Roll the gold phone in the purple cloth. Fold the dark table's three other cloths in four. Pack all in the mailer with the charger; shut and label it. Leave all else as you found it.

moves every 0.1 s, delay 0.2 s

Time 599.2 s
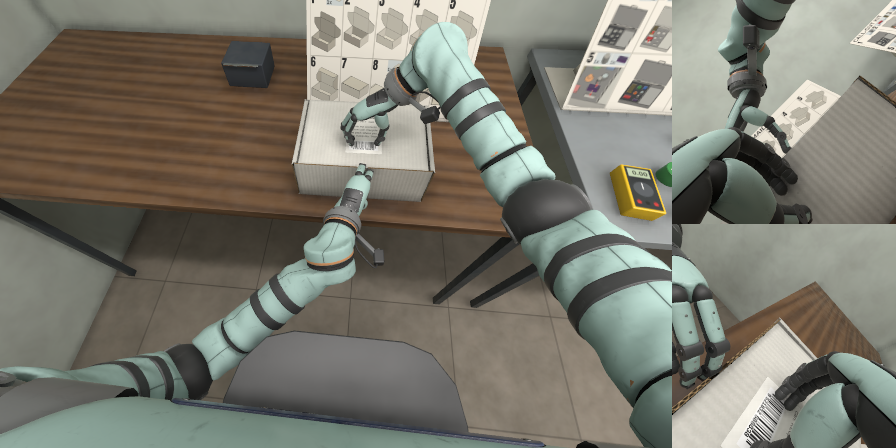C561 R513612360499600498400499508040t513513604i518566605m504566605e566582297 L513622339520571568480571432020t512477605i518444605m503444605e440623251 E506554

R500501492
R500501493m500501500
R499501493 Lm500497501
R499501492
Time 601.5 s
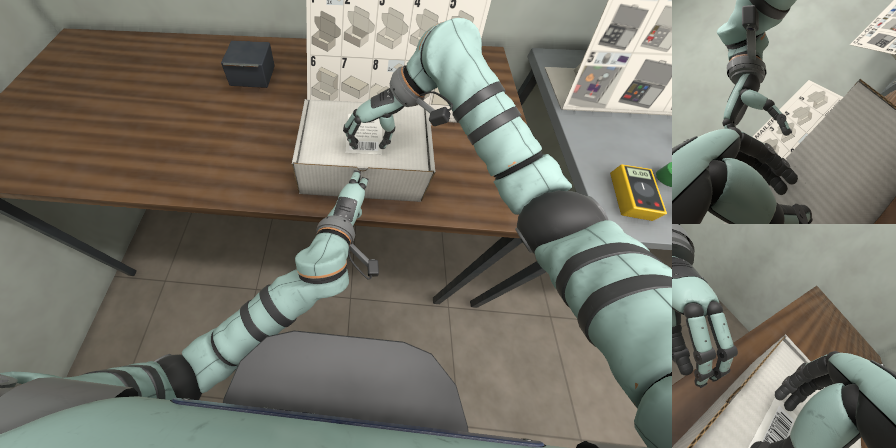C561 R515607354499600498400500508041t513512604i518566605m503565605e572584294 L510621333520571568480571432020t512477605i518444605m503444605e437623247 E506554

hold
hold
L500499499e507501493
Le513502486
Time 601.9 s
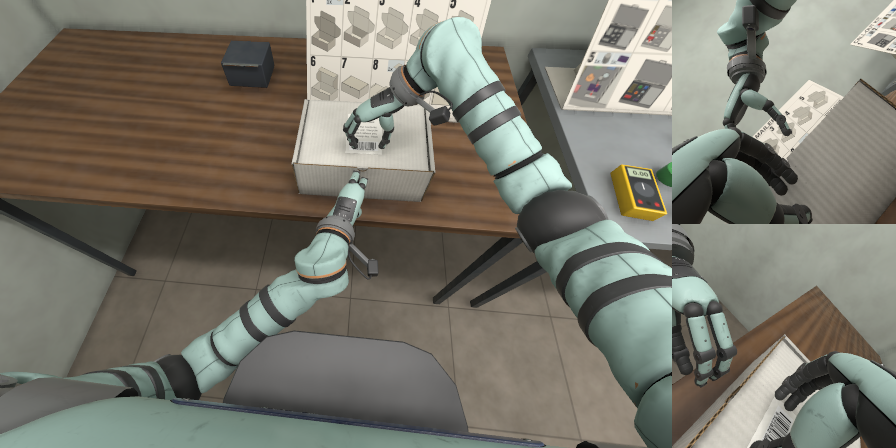C561 R515607354499600498400500508040t513513605i518566605m503565605e572584294 L510621333520571568480571432020t512477605i518444605m503444606e437623247 E506554

R502497498t500495499i500505500m500505500 L498498498t500505500i500495501m500495500
R505493497501500500500t500489499i500510500m500511500 L494497498t500511500i500489501m500490500
R510488495501502500500t500484500i500515500m500515500 L487496497t500516500i500485500m500485500e486499502
R516482491501503500500t500483500i500513501m500516500 L478494494499500500500t500518500i500482500m500482500e473497505
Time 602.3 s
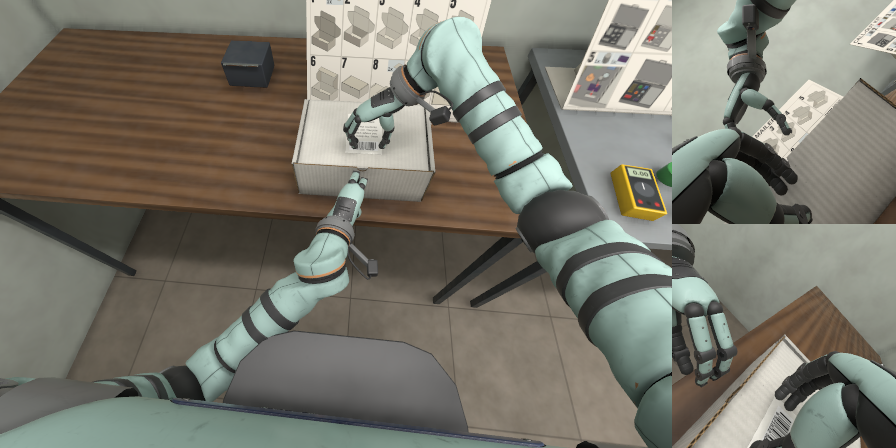C561 R516606353499600499400499508047t513510604i518570605m503570605e573584294 L508621333520571568480570432028t512481605i518440606m503440606e439624243 E506554

R521478489501504500500 L472493493t500519500i500482500m500482500e472497499
R523478487500504500500i500506500 L469492493499499500500t500516499i499487500m500484499
R525479487500504499500 L468491495499499500500i500491499
R525482487501504500500 L468490497499500501500
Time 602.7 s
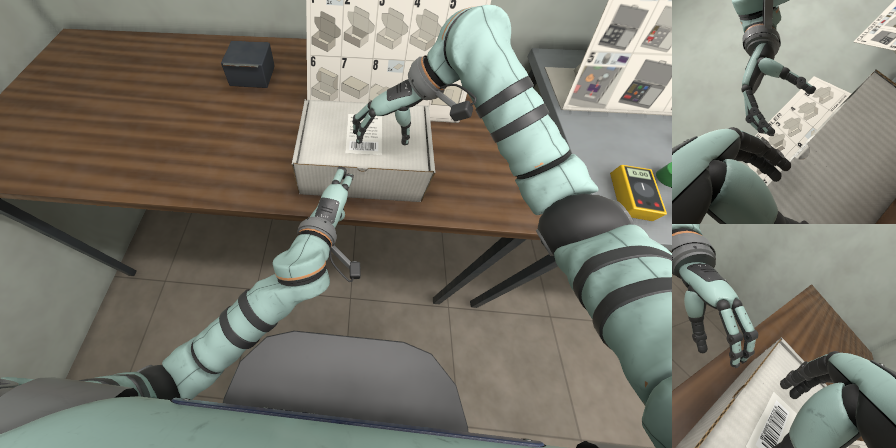C561 R523599350499600500401499513078t513493604i518583606m503584605e583583292 L499619331520572567480570431066t512500605i518421606m503422606e427623241 E506554

R525485486500505500500 L469489498499499501500
R526487486500505500500 L469489499498499501500
R526488485500505500500 L468488500498499501500
R526489484500506500500e522500485 L469487500498498500500e474490501
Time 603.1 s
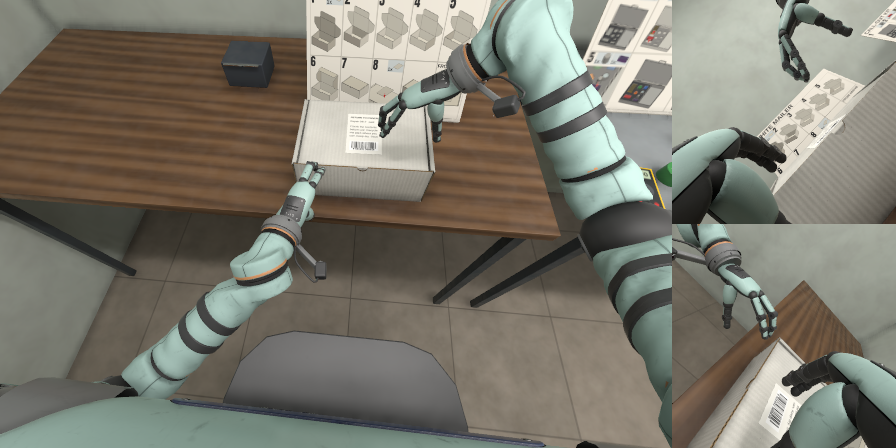C561 R534592344500600501402499520080t513493604i518586605m503585605e594581287 L485615330519573565480568429079t512506604i518415605m503414605e416620239 E506554

R526489484501506500500e521500484 L469487499498498500500
R526490484501506500500e522498483 L469486499498498501500
R527491483500506500500e522497482 L469485500
R527492483500505500500 L469484500498499501500
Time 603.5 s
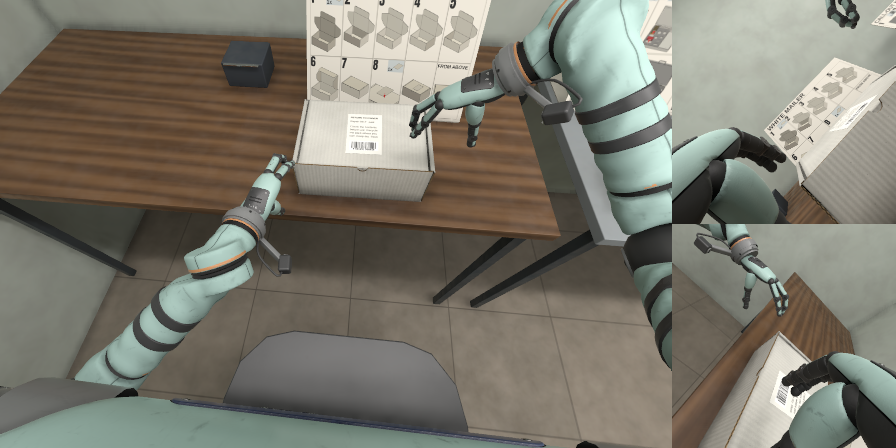C561 R546588338500600503404499529080t513493604i518586605m503585605e605581280 L471610330517576563481565427079t512507604i518415605m503414605e404615239 E506554

R527494483500505500500 L469484500498498501500
R526495483500505499500 L470484500498498501500
R522496485500505500500 L477485501e500500493
R515498489500504500500 L485489502499499500500e555536477
